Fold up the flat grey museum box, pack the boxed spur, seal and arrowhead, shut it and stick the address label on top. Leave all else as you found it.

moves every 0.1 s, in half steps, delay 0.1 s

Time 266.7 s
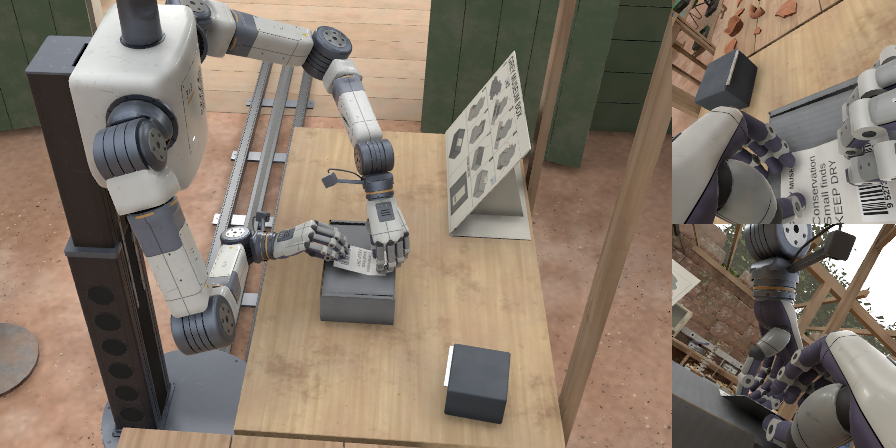C541 R501804579587547486547412492017t515529624i521562625m504561625r488561622l473564609e438783507 L522807576500600499474501597026t515474624i521433625m504432626r487433621l473431609e493740676

R504498498504500522500t499502501
R504498498504500522500
R504498498504500522500
R504498498503500521500 Lm500501500
R504498498503500521500
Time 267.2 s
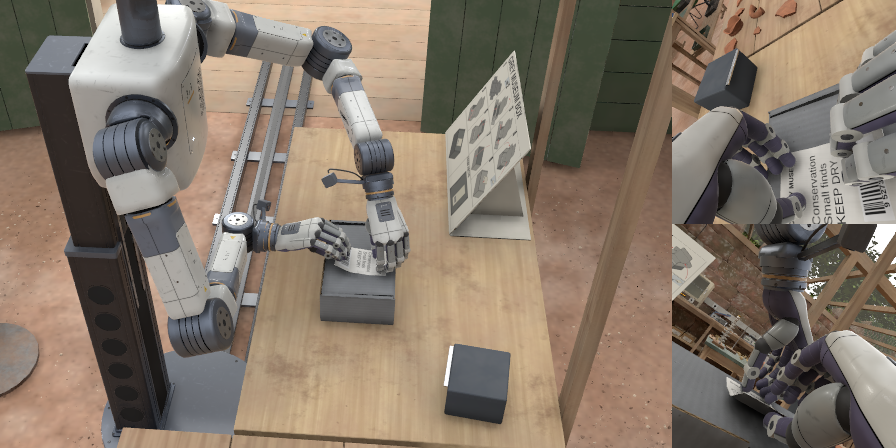C541 R501804579577563488562422490015t515531625i521562625m504561625r488561622l473564609e438782505 L521807576500600499474501597026t515474624i521433625m504432625r487433621l473431609e493740676

R504500498504500522500
R504498498504500522500e509496496
R504498500504500522500 Lm499501500
R504498500503500521500
R502500499503500521500 Lm500501500
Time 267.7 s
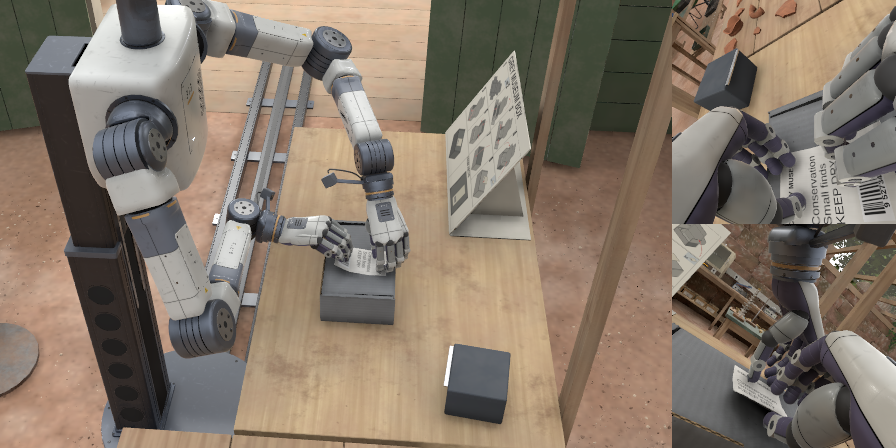C541 R502804579564576490575435488015t515531625i521562625m504561625r488561622l473564609e439782504 L521807576500600499474501597025t515474624i521433625m503433625r487433621l473431609e493741676

R502502499504500522500 Lm500501500
R502502499504500522500
R500502500504500522500
R491502500503500521500
R483502501502500519500 Lm501500500
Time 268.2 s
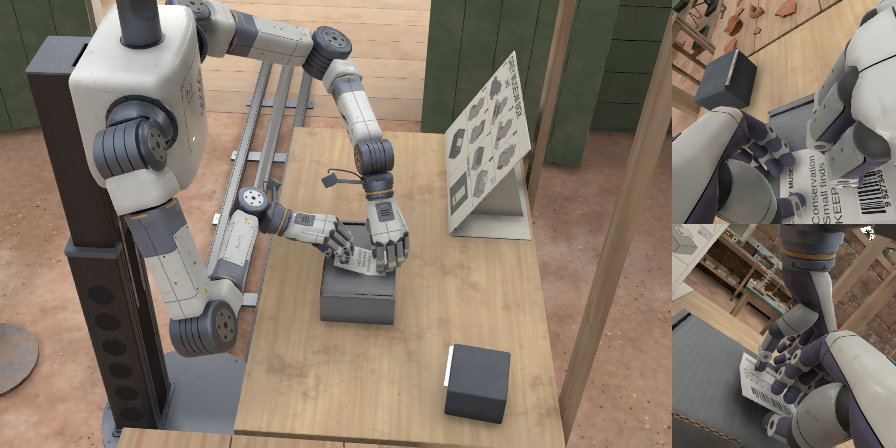C541 R501805579549587492586450486015t515531624i521562625m504561625r488561622l473564609e439781504 L521807576500600499474501597025t515474624i521433625m504434625r487433621l473431609e493741676

R474500501501500517500t500499500e498500501 Lt500499500
R472494497502500514500t501501500
R475482483501500513500 Lm500499500
R478476473502500510500
R487480477501500506500
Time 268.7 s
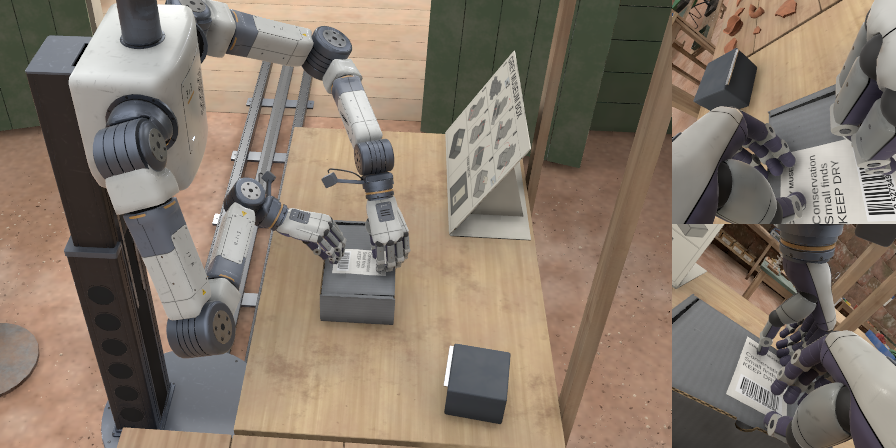C541 R494803577539592494591461485014t515532624i521562625m504561625r488561622l473564609e438781502 L521807576500600499474501597025t515473624i521433625m504434625r487433621l473431609e493740676

hold
hold
hold
hold
R507490459502498510500 Lt500501500i501500500
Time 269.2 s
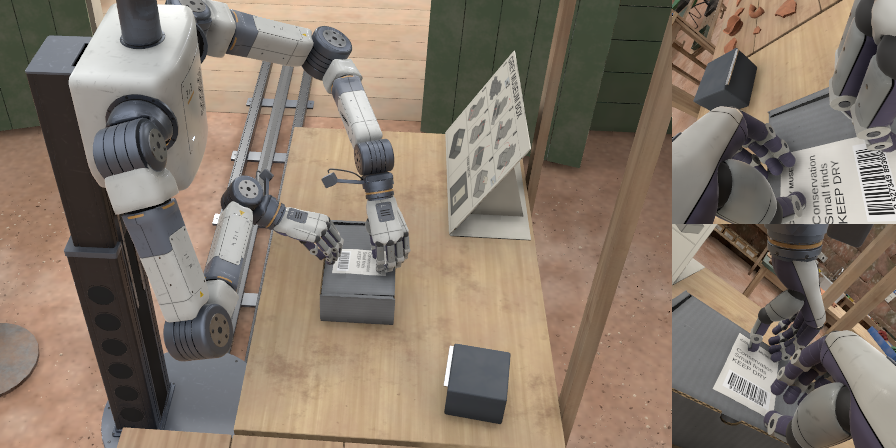C541 R494802575538592494591462486014t515532624i521562625m504561625r488561622l473564609e437781501 L521807576500600500474501597024t515473624i521433625m504433625r487433621l473431609e493740676

R516480420503496521500e501454420
R529476392505494524500e500430392
R539478389504492522500e499416388 L500500500
R545480389503490516500e487408391 L496496502i499500500
R544480391500488509500e477402398 L488492503
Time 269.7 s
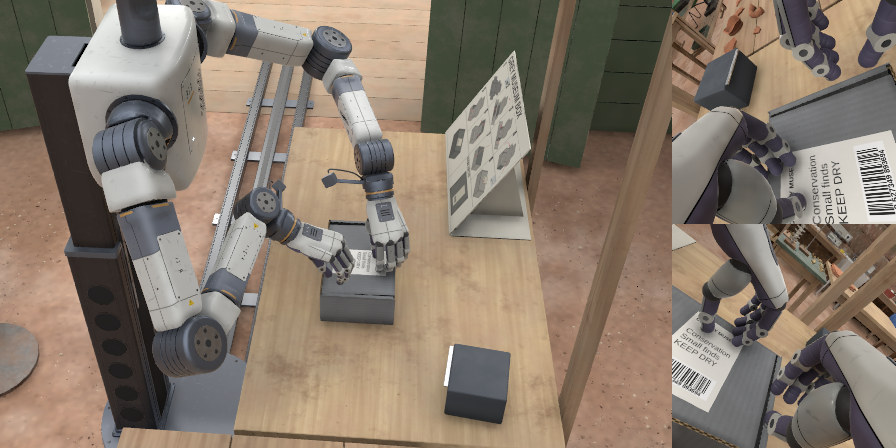C541 R499798555523597498597476489014t515532624i521562625m504561625r488561622l473564609e437769483 L521807576500600500474500597025t515474624i522434625m504433625r487433621l473431609e493740676

R544482391499488503500e468400407 L465490505
R545482393501488497500e462398418 L447492505
R548482394501486493500 L447502505
R550482395501484488500 L466512503t500499500
R553484396501484482500 L486518502
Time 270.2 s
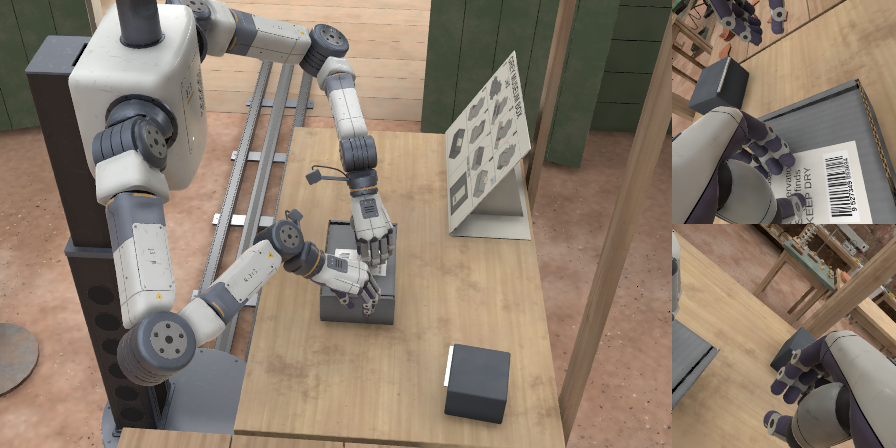C541 R512793527525597501597475501014t515532624i521562625m504561625r488561622l473564609e427741459 L512807577500600500474501597025t515474624i521434625m504433625r487433621l473431609e490742680

R550488404500484480500 L496516500501500502500
R534492436500488485500
L500506500
L498498501
L492490502i501499500
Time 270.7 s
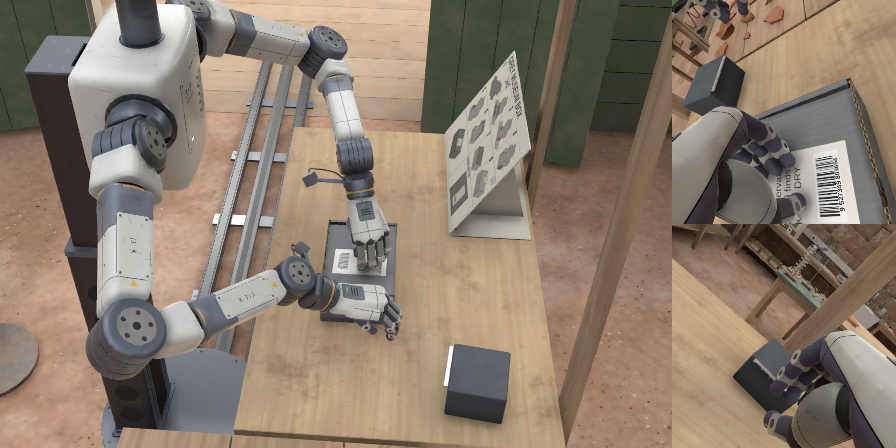C541 R519791514534594503594466509014t515532624i521562625m504561625r488561622l473564609e422732455 L511808577500600500474500596025t515473624i521434625m504434625r487433621l473431609e490742680

L470486503m500499501
L449488504
L449502504
L467512504i499500500
L486518502
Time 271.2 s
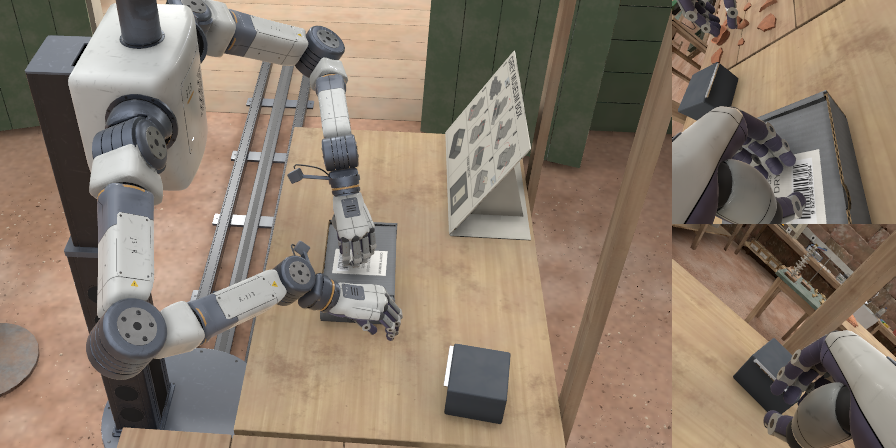C541 R519791514534594503594466508014t515532624i521562625m504561625r488561622l473564609e422732455 L503807578500600500474500596025t515473624i521433625m504432626r487433621l473431609e488744682

L496514500m500501499
hold
L498506501
hold
Li501500500
Lm500499501
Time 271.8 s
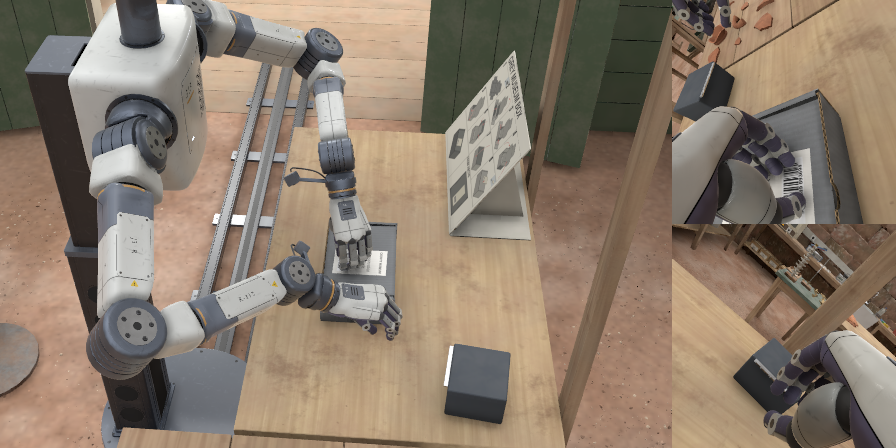C541 R519791514534594503594466508014t515532624i521562625m504561625r488561622l473564609e422732455 L502808578500600500474500597025t515473624i521433625m504433625r487433621l473431609e488745682

hold
Lt501501500
Rt500488500i500512500m500513500r500509500l500511500 L500492500t501509500i500492500m500491501r500492500l500492500
Rt500487500i500513500 L500470500t501511500m500489501
Rr500509500l500511500 L507448519t500508500
Rm500504500r500507500 L517438552t500502500m500498499e499448549
L526446585m500502499e484440576
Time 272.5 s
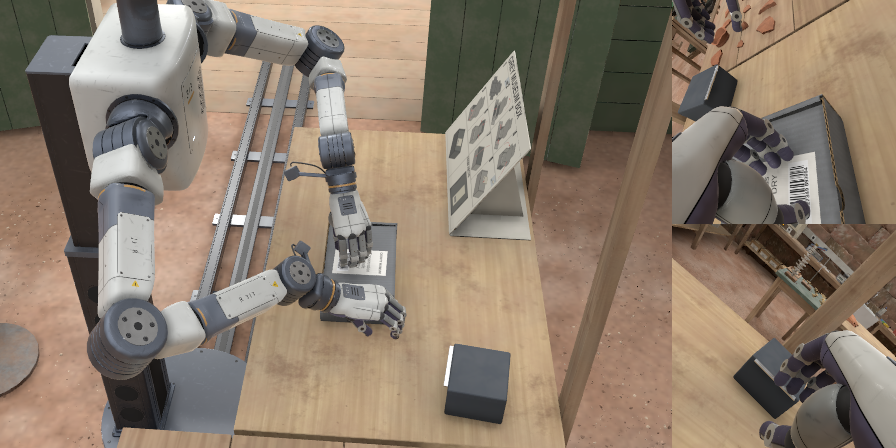C541 R519791514534594503594466508039t515520624i521574625m504574625r488571622l473575609e422732455 L503802580500600500474500597043t515482624i521425625m504423626r487425621l473423609e488740686

Rl500501500 L534458606
L536472616
L540476616
L540478616499494503500
L540478616499486507500
